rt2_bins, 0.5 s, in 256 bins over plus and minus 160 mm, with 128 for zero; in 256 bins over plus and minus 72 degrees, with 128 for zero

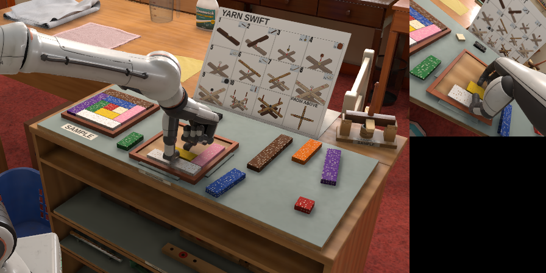R 517 217 890, -7 -3 -100, 75 65 -8, 15, tips 25 41 155, 25 90 158, 9 64 89, -15 61 80, -32 59 72. Base. Camera 287 -770 1563, 24 82 -52, 96 -27 1

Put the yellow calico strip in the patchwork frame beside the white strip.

0 131 160 154 128 127 141 211 128 119 130 126 139 130 128 127 132 128 127 130 128 127 130 128 128 128
